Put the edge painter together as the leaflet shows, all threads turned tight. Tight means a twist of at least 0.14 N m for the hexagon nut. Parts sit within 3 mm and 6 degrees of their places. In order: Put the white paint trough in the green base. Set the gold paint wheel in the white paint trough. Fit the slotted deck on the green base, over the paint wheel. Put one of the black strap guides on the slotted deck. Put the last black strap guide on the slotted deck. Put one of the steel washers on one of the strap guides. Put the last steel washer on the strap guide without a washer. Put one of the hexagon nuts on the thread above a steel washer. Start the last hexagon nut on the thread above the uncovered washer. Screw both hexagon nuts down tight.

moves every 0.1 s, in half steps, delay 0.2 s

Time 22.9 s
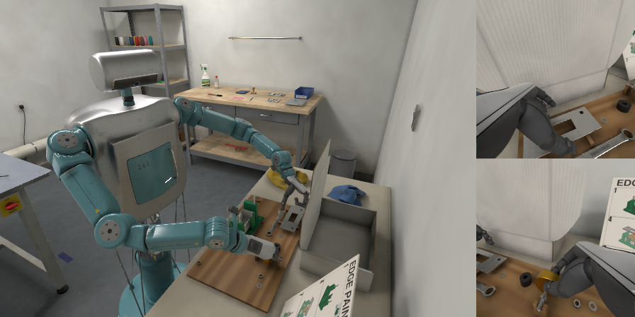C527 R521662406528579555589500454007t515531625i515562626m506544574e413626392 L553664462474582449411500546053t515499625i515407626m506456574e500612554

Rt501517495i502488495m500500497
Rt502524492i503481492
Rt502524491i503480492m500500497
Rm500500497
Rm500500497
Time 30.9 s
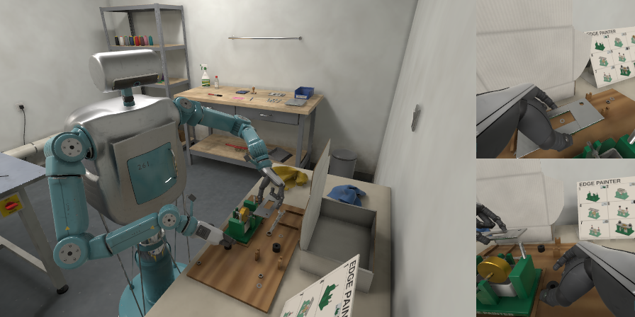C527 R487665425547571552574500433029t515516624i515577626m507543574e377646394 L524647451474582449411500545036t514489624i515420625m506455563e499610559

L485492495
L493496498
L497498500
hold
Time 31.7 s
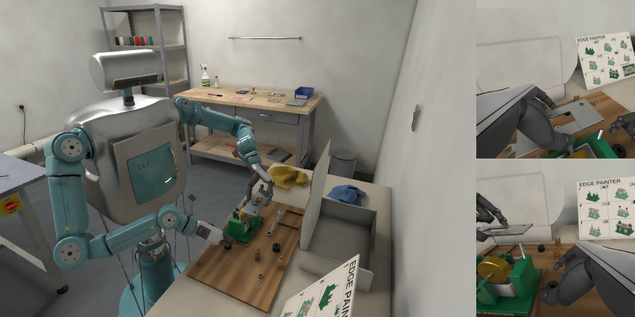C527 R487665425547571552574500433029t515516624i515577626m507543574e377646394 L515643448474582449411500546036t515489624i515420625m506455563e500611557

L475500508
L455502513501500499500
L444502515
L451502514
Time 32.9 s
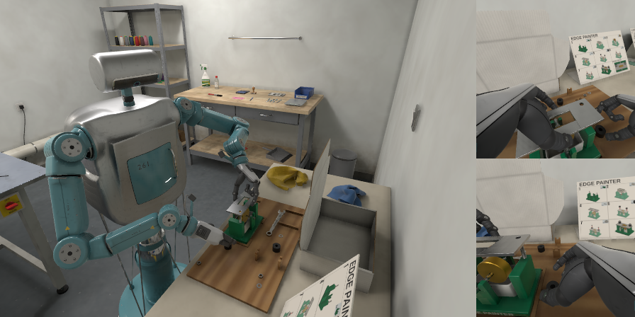C527 R487665425547571552574500433029t515516624i515577626m507543574e377646394 L503645452474582449411500546036t515489624i515420625m506455563e497613561

L500504500
L500504500
hold
L499502501t501477496
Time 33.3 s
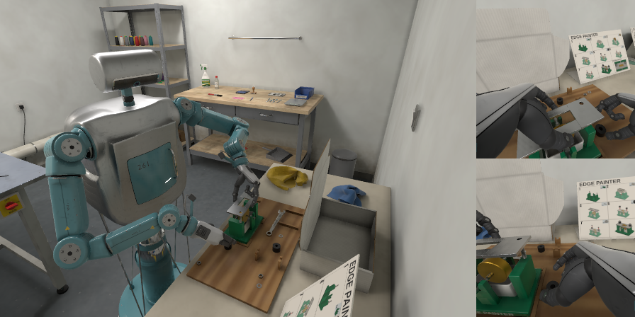C527 R487665425547571552574500433029t515516624i515577626m507543574e377646394 L503646452474582449411500546036t516489625i515420625m506455563e497614561

hold
hold
hold
hold
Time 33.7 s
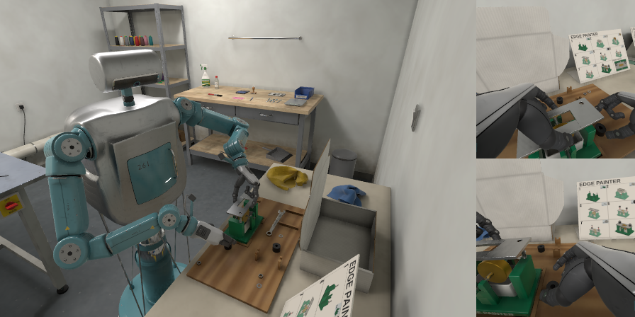C527 R487665425547571552574500433029t515516624i515577626m507543574e377646394 L503646452474582449411500546036t516489624i515420625m506455563e496614561

hold
L500498500500502500500
hold
hold
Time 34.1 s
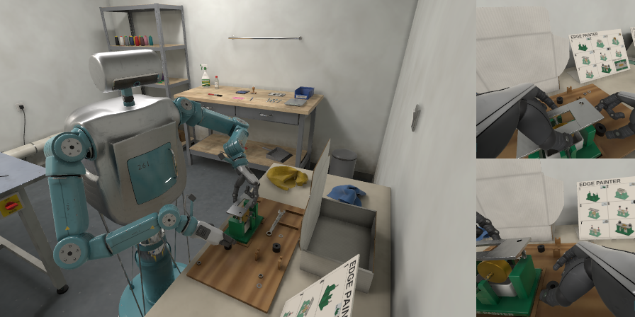C527 R487665425547571552574500433029t515516624i515577626m507543574e377646394 L503646452474582449411500546036t515489624i515420625m506455563e496614561

hold
hold
hold
hold
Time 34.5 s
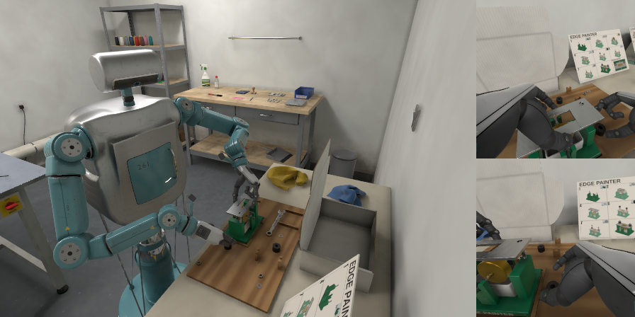C527 R487665425547571552574500433029t515516624i515577626m507543574e377646394 L503646452474582450411500546036t515489624i515420625m506455563e496614561

hold
L500506500
L500516500
L499524501e499502501
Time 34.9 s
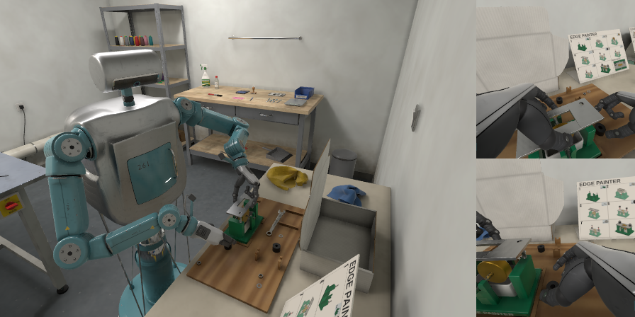C527 R487665425547571552574500433029t515516624i515577626m507543574e377646394 L503646452474582450411500546036t515489624i515420625m506455563e496614561

L499526501
L501524501
L500522500
L500516500
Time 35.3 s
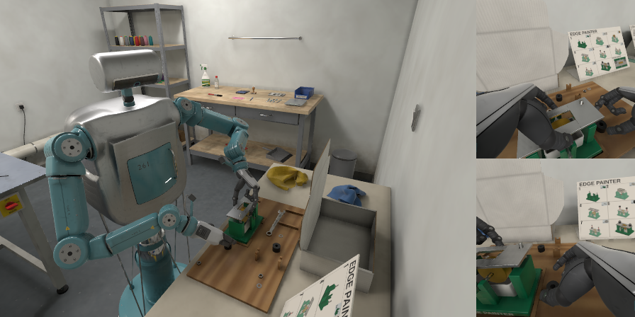C527 R487665425547571552574500433029t515516624i515577626m507543574e377646394 L502651452474582450411500546036t515488624i515420625m506455563e496615561

L500508500
L500504500
hold
hold
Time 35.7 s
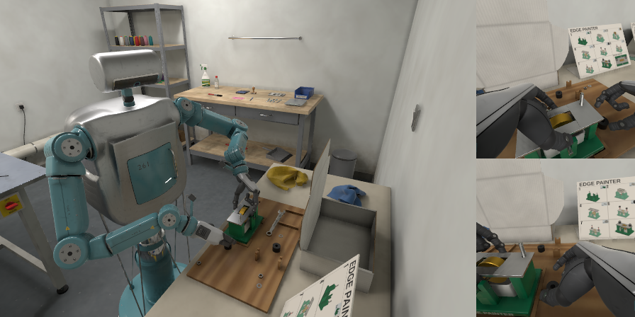C527 R487665425547571552574500433029t515516624i515577626m507543574e377646393 L503655452474582450411500546036t515489624i515420625m506455563e495616561

Lt501483498i501517498
Lt500494500i500506500
Lt500501500i500499500
R500498500 Lt500501500i500499500
Lt500502500i500498500
Lt500502500i500498500
Lt500505500i500495500m500500502
Lt500506500i500493500m500501506
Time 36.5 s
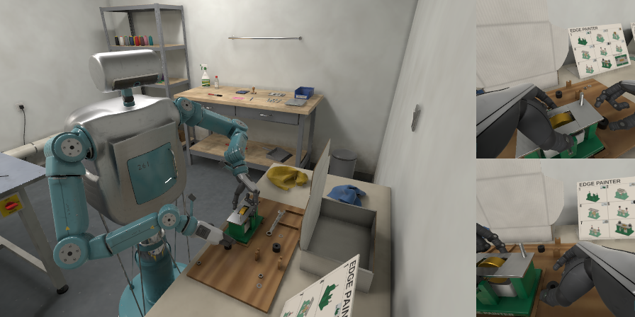C527 R487664425547571552574500433029t515516624i515577626m507543574e377646393 L503655452474582450411500546040t515491624i515417625m506455563e495616561

hold
Lt500502500m500500506
Lm500500506
hold
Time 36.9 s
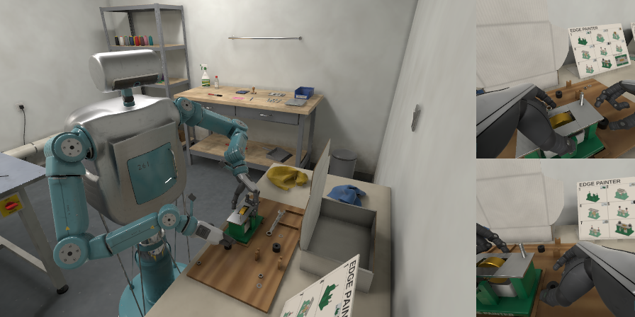C527 R487664425547571552574500433029t515516624i515577626m507543574e377646393 L503655452474582450411500546049t515497624i515410626m506456568e495616561

L500498500
R500502500 L500490500m500500501
L503478497500502500500
L514466485499506501500
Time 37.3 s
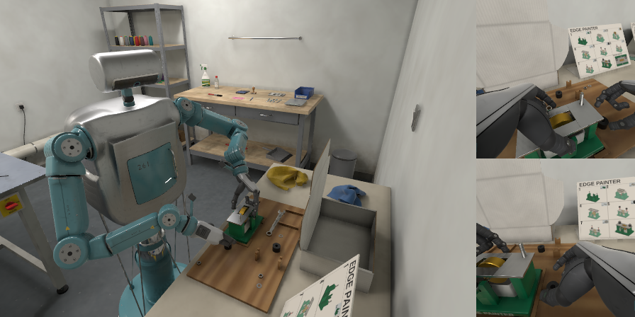C527 R487664425547571552574500433029t515516624i515577626m507543574e377646393 L503655452474582450411500546049t515497624i515410626m506456574e495616561

L530458471496508504500t500498500i500502500
L550472451494512505500t500492500i500508500
L563494436491514505500t500488500i500511500
L569512430490514506500t500489500i500510500
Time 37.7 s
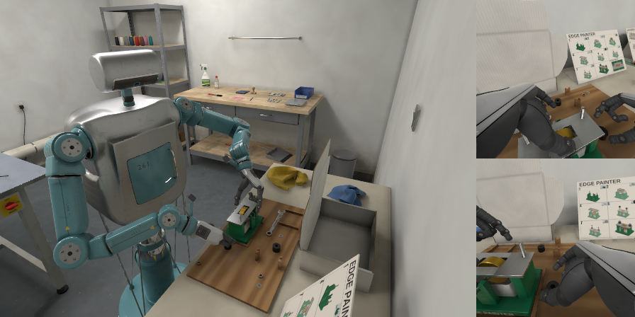C527 R487665425547571552574500433029t515516624i515577626m507543574e377646394 L507647447470581449414499550048t515496624i515411626m506456574e497614559

L571526432490512506500t500494500
L569538433491512505500t500501500i500501500
L562548437491514505500t500502500i500501500
L551556449493512504500t501492499i501511499m500500499
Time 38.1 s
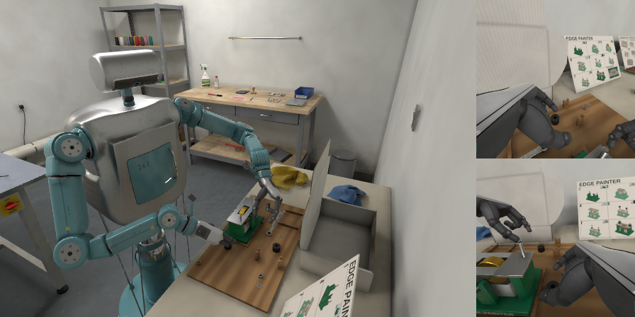C527 R487665425547571552574500433029t515516624i515577626m507543574e377646394 L521651433460576448419499559031t515485625i515422626m506456574e502614545

L539558463493510504500t500499500i500501500m500500501
L522548480494506502500t500494499i500504499m500501500
L509534492497504500500t500502500i500495500m500500501
L503518497t500501500i500497500
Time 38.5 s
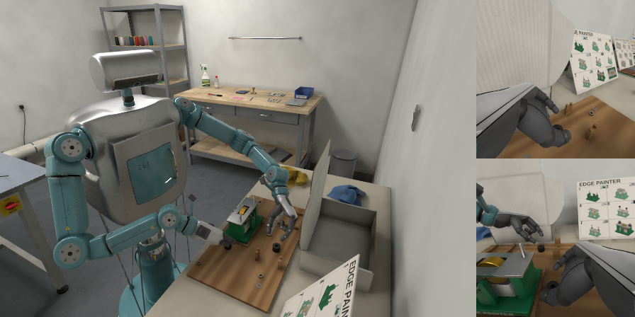C527 R487665425547571552574500433029t515516624i515577626m507543574e377646394 L530661423453571448425499566026t515482624i515426625m506456574e501618529

hold
hold
hold
R500506500
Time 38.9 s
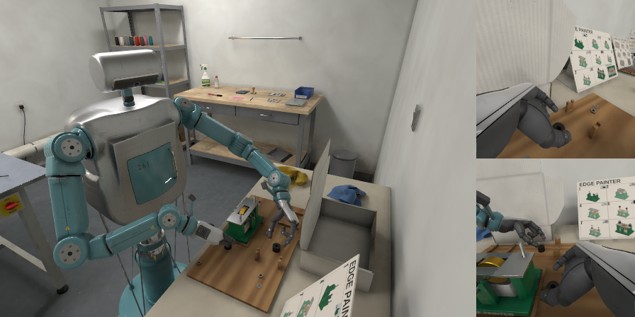C527 R487665425547571552574500433029t515516624i515577626m507543574e377646394 L531665422452571448426500567028t515483624i515423625m506456574e500620525

R499516499
R499528499
R500534500
R500530500
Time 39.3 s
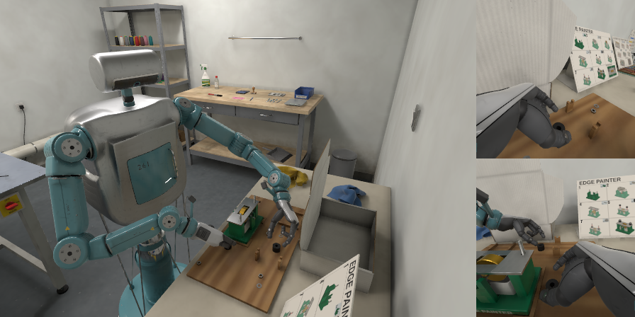C527 R487667425547571552574500433029t515516624i515577626m507543574e377646394 L531665422453571448426500567028t515483624i515423625m506456574e500620525

R500520500
R500510500501500499500
hold
R500500500
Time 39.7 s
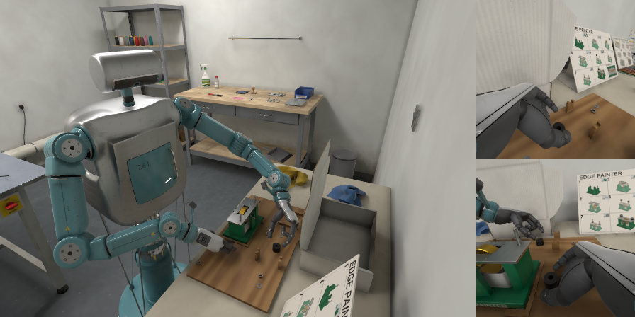C527 R487672425547571553574500433029t515516624i515577626m507543574e376647395 L531665422453571448426500567028t515483624i515423625m506456574e500620525

Rt500504500i500497500
Rt500506500i500495500
Rt500506500i500495500
Rt500505500i500495500
Rt500504500i500495500
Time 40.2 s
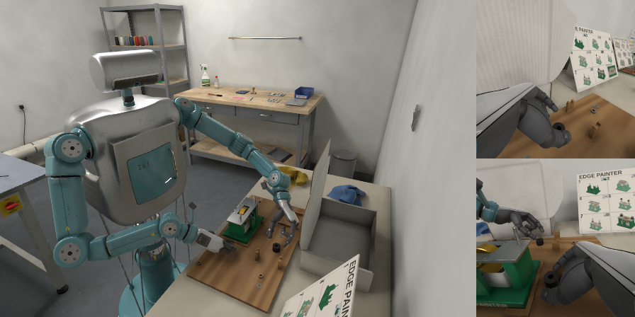C527 R487673425548570553574500433025t515519625i515575626m507543574e375647396 L531665422453571448426500567028t515483624i515423625m506456574e500620525

Rt500504500i500495500
Rt500504500i500494500
Rt500505500i500494500
Rt500505500i500494500
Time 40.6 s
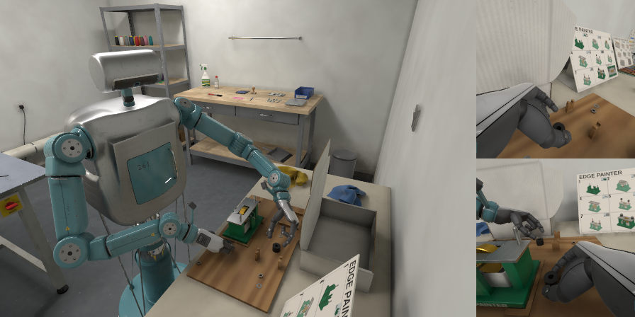C527 R487673425548570553574500433016t515525625i516569626m507543574e375647396 L531665422453571448426500567028t515483624i515423625m506456574e500620525

Rt500503499i500497499
Rt501508498i501492498m500500498
Rt501513496i502488496m500500497
Rt501513496i502487496m500500497
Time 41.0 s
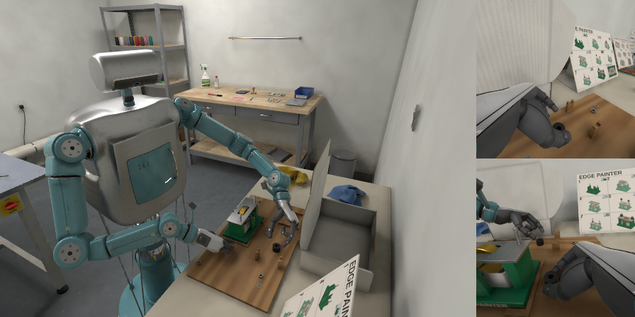C527 R487672425548570553574500433013t515527625i515566626m507543574e375647396 L531665422453571448426500567028t515483624i515423625m506456574e500620525

Rt501514496i502486496m500500497
Rm500500497
Rm500500497
Rm500500497
R500498500
R500488500m500500497
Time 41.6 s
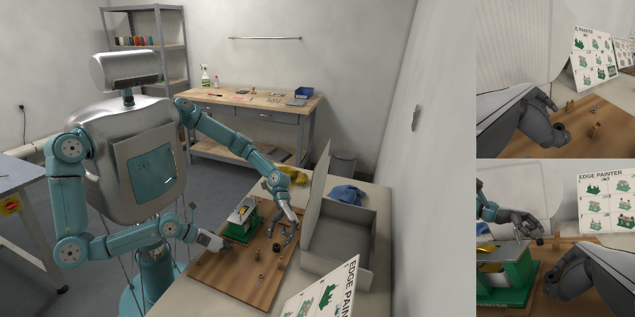C527 R487673425548570553574500433011t515528624i516565625m507544568e375647396 L531665422453571448426500567028t515483624i515423625m506456574e500620525

R500472500
R500446500m500500497
R500422500500504500500e519486483
R500406503500510500500
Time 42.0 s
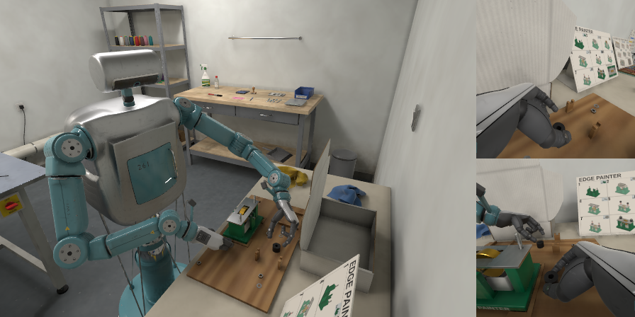C527 R487668425548570553574500433011t515528624i516565625m507544565e376647395 L531665422453571448426500567028t515483624i515423625m506456574e500620525

R504396507500518500500m500501499
R513394515500522500500
R524404524500522500500e583490530
R540444536500520500500
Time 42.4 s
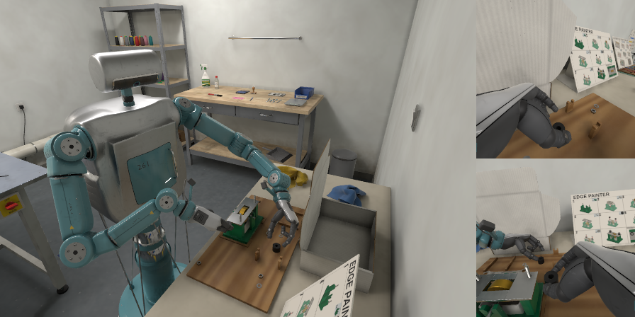C527 R488648425553570548567500426011t515528624i516565625m507544563e382645394 L531665422453571448426500567028t515483624i515423625m506456574e500620525

R548486545499518501500
R538512536499512501500
R521516521500508500500
R509514508
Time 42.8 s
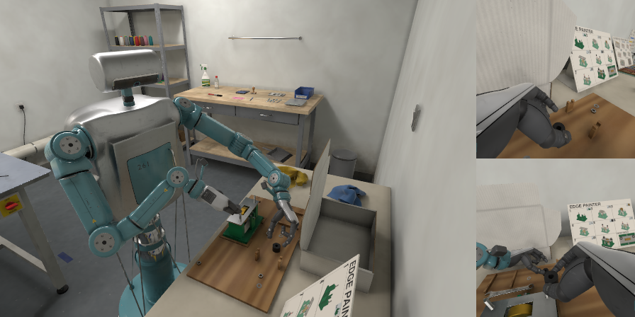C527 R496638433558571540556500417012t515528624i516565625m507545563e398644403 L531665422453571448426500567028t515483624i515423625m506456574e500620525

L500500500
R501502501
hold
hold
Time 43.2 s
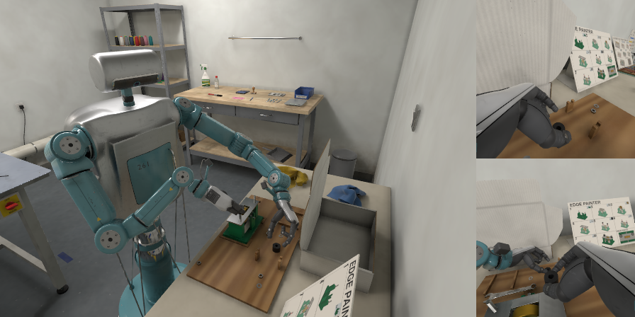C527 R498641435559570539554500416012t515528624i516565625m507545563e400645407 L531665422453571448426500567028t515483624i515423625m506456574e500620525

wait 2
R500502500
R500508500
R499510501
R499510501
R501508501
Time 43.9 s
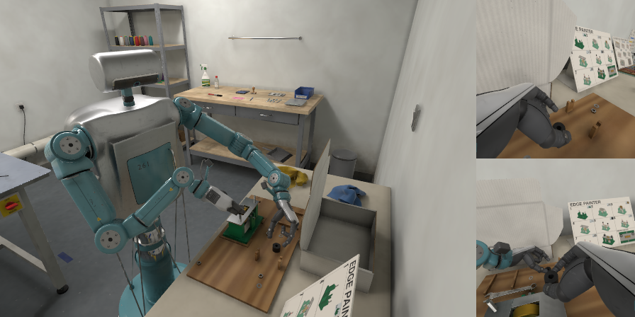C527 R498641435559571539554500416012t515528624i516565625m507545563e400645407 L531665422453571448426500567028t515483624i515423625m506456574e500620525

R501506501
R500504500
R500506500
R500506500
